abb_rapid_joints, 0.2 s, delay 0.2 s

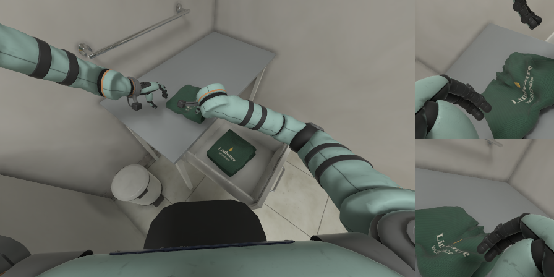R joints 61 26 -51 109 53 -110 124, 524 11 327, 18 29 -94, 97 -19 13, 36, tips 12 15 105, 18 64 105, 3 64 105. L joints 125 54 -145 104 -42 -12 174, 564 166 322, 13 -10 -99, -78 60 -17, 45, tips 12 -10 104, 18 -68 105, 3 -68 105. Torso joints 233. Base. Head -3 52. Camera 138 -3 732, 50 -3 -86, -5 -100 1
T_ROB_R: MoveAbsJ [60.7,26.0,-51.0,109.3,52.8,-110.3,124.0], vmax, fine, tool0;
T_ROB_R: g_MoveTo 36.5;
T_ROB_R: Set_thumb [12.4,14.6,104.8];
T_ROB_R: Set_index [17.5,63.7,105.3];
T_ROB_R: Set_middle [3.4,63.6,105.3];
T_ROB_L: MoveAbsJ [124.6,53.6,-145.4,103.9,-42.3,-11.5,173.5], vmax, fine, tool0;
T_ROB_L: g_MoveTo 45.4;
T_ROB_L: Set_thumb [12.5,-10.2,104.4];
T_ROB_L: Set_index [17.7,-68.0,105.3];
T_ROB_L: Set_middle [3.4,-68.2,105.1];
Set_torso [232.7];
Set_base [0.0,0.0,0.0];
Set_head [-3.0,51.6];

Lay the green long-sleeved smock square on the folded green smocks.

T_ROB_R: MoveAbsJ [60.7,23.8,-53.9,103.2,47.4,-103.5,121.8], vmax, fine, tool0;
T_ROB_R: g_MoveTo 54.7;
T_ROB_R: Set_thumb [12.4,6.0,104.8];
T_ROB_R: Set_index [17.5,72.4,105.3];
T_ROB_R: Set_middle [3.4,72.3,105.3];
T_ROB_L: MoveAbsJ [121.3,47.0,-145.3,97.7,-29.6,-13.1,167.4], vmax, fine, tool0;
T_ROB_L: g_MoveTo 51.7;
T_ROB_L: Set_thumb [12.5,-7.2,104.4];
T_ROB_L: Set_index [17.7,-71.5,105.3];
T_ROB_L: Set_middle [3.4,-71.2,105.1];
